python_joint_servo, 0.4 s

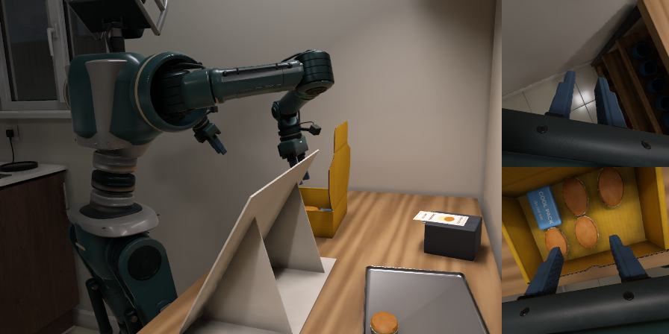R joints 100 42 -115 106 81 -79 131, 462 -229 135, 10 -21 -97, -91 -41 -1, 58. L joints 44 51 -47 118 43 -79 43, 510 221 170, 57 -9 -81, -16 -99 0, 26. Torso joints 491. Base. Camera -491 -1094 431, 64 74 -20, 75 -66 -4
right.servo_j([1.738, 0.739, -2.007, 1.850, 1.407, -1.371, 2.279])
right.gripper.move(0.058)
left.servo_j([0.760, 0.898, -0.816, 2.065, 0.756, -1.382, 0.754])
left.gripper.move(0.026)
torso.move(0.491)
base.move(0.000, 0.000, 0.000)

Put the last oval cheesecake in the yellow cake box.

right.servo_j([1.919, 0.840, -1.922, 1.966, 1.591, -1.579, 2.409])
left.servo_j([0.761, 0.898, -0.816, 2.066, 0.758, -1.384, 0.754])
torso.move(0.490)
